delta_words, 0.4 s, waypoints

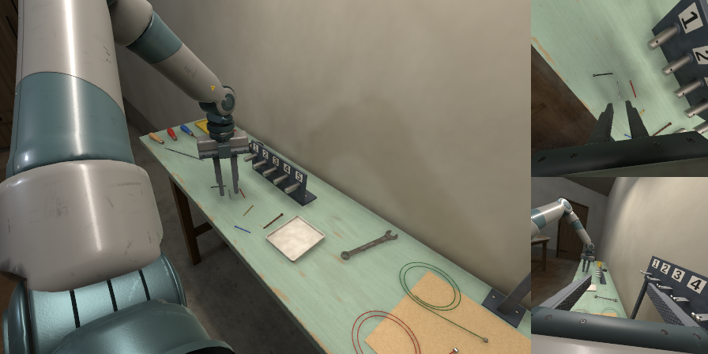R 408 197 94, -34 11 93, 93 -12 35, 128. L -106 496 618, 4 100 -8, 98 -2 21, 29. Camera 537, 0 59 81, 100 0 0

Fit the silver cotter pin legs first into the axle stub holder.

R right 0 tipaway 0 L right 1 up 7 near 5 tipaway 19 cw 1 tipleft 4 open 7
